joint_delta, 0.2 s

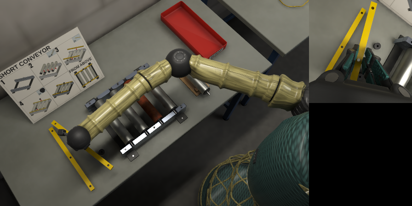R joints 89 5 87 68 70 84 81, 916 156 105, 33 -12 -94, -29 -96 2, 20. Torso joints 635. Base. Camera 457 398 1371, 15 -38 -91, -94 -35 -1

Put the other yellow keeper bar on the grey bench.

R478476476471462497606480 B500500500
